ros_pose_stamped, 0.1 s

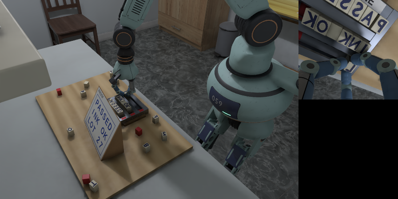R 356 -247 853, 1 -6 -100, 0 -100 6, 13, tips 0 -10 143, 15 5 145, -16 5 145. Base. Camera 723 435 1429, -45 -64 -62, -82 58 0
pose: {position: {x: 0.3565, y: -0.2467, z: 0.8530}, orientation: {x: 1.000, y: -0.001, z: 0.003, w: 0.030}}
gripper: {position: 0.0126}
thumb: {thumb_x: 0.0000, thumb_y: -0.0104, thumb_z: 0.1430}
index: {index_x: 0.0150, index_y: 0.0050, index_z: 0.1452}
middle: {middle_x: -0.0159, middle_y: 0.0051, middle_z: 0.1452}
base: {forward: 0.0000, left: 0.0000, turn_left: 0.000}

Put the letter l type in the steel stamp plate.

pose: {position: {x: 0.3566, y: -0.2465, z: 0.8526}, orientation: {x: 1.000, y: -0.001, z: 0.003, w: 0.030}}
gripper: {position: 0.0002}
thumb: {thumb_x: 0.0000, thumb_y: -0.0092, thumb_z: 0.1425}
index: {index_x: 0.0050, index_y: 0.0030, index_z: 0.1412}
middle: {middle_x: -0.0059, middle_y: 0.0031, middle_z: 0.1412}
base: {forward: 0.0000, left: -0.0002, turn_left: 0.000}
